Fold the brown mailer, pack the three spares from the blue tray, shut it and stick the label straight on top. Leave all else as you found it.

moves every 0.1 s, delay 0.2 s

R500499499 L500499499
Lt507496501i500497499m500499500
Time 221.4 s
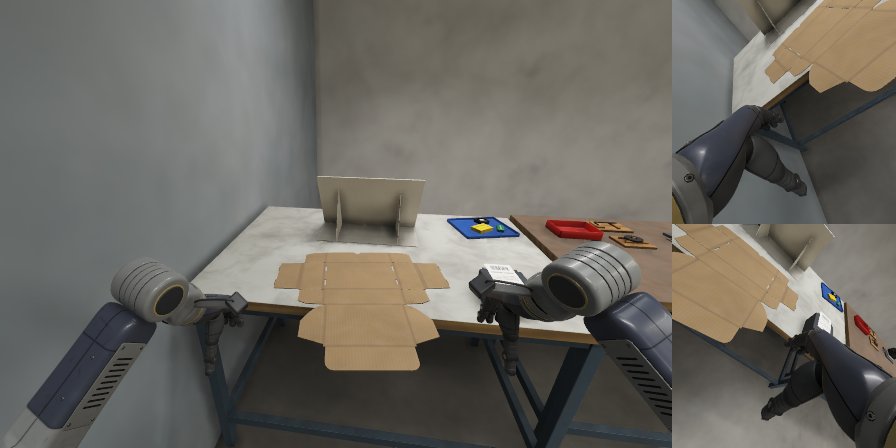C524 R571598347500600500510500599096t515488623i521606624m504606625r487607622l472604602e610593273 L446608355500600500490500401096t515512623i521394624m504394625r487393622l472396602e402607285 E506523

Lt537473501i501491496m500491499r500496499
Lt558443487i503475486m500478495r498487495l497496497
Lt550418467i505470479m500461483r496472485l494491493
Lt511412453i505470475m500464479r496469480l490484486
Lt486438463i503484485l491484485
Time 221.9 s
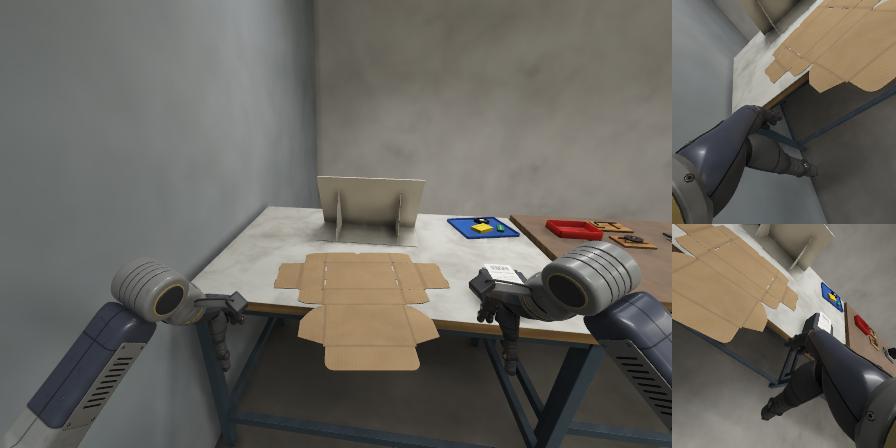C524 R571598347500600500510500599096t515488623i521606624m504606625r487607622l472604602e610593274 L446608356500600500490500401082t564475619i523379617m504378623r486384619l471395602e402607285 E506523

Li501492491m500491491r498489489l493487487
Lt487490495l497495494
Lt492496499i500498497l499497496
Rt507504501i500503499m500501500 Lr500499499
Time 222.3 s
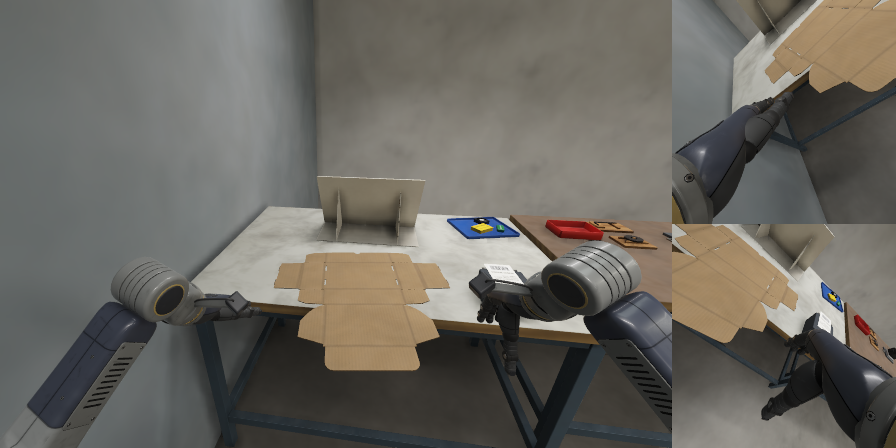C524 R571598347500600500510500599096t515488623i521606624m504606625r487607622l472604602e610593274 L446608356500600500490500401033t563401577i526359600m504348604r483357600l462380589e402607285 E506523

Rt537527501i501509496m500509499r500504499
Rt558557487i503525486m500522495r499513495l497504497 Lt499499500
Rt551582467i505530479m500539482r497528485l494509493 Lt500499499
Rt511588453i505530475m500535479r496531480l490516486
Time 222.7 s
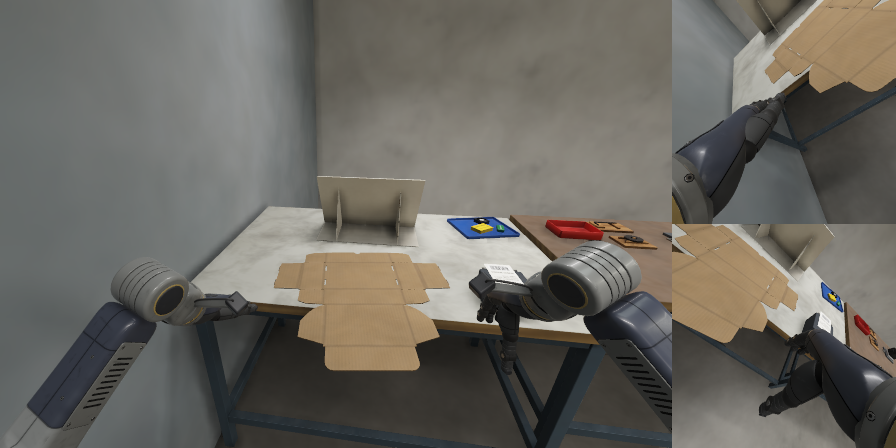C524 R571598347500600500510500599096t527494625i521609623m504609625r487608621l472604602e610593274 L446608356500600500490500401029t556397576i526359601m504347602r482355597l460377585e402607285 E506523

Rt486562464i503516485m501522484r496522484l491516485
Ri501508491m501509491r498511489l493513487
Rt487510495r499504495l497505494
Rt492505498i500501499l499503496
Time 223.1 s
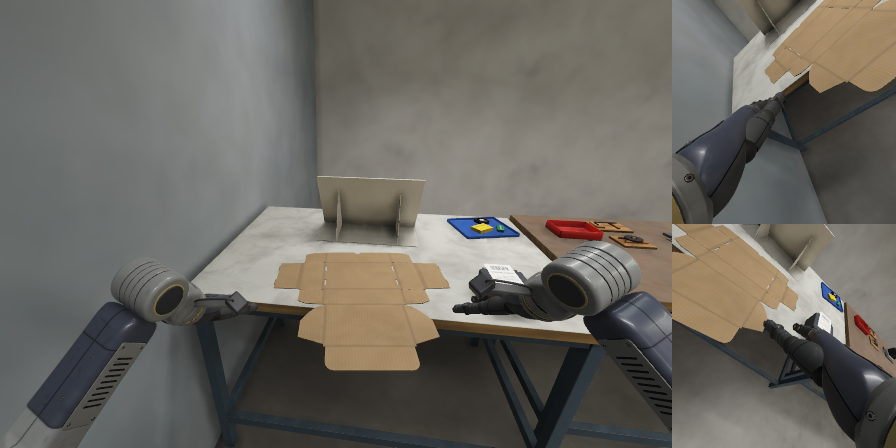C524 R571598347500600500510500599038t571592580i526640601m504650605r484641602l463617593e610593274 L446608355500600500490500401028t556396575i526359601m504347602r482355597l460377585e402607285 E506523

R502502502499495500500t495503499i500501499 L498500500499504500500
R505505507498488499500 L495501503498509501500
R506507510497484498500t498501499i500501498 L494502505498512502500
R506507511497483498500 L493502505497514502500
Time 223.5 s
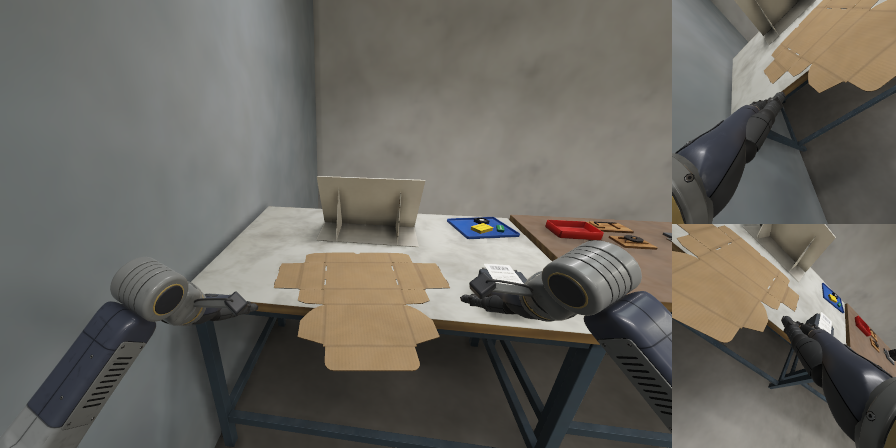C524 R571598348500600499507501600029t557603575i526641600m505653602r483644598l460623585e610593274 L445608356500600499487499401028t556396575i526359601m504347602r482355597l460377585e402607285 E506523

R506507511497483498500 L493501504497514502500
R507507510497483499500i500501499 L493501504498513502500
R507507510498482499500i500501499 L494502504497513502500
R507507510498482498500 L494502504497514502500
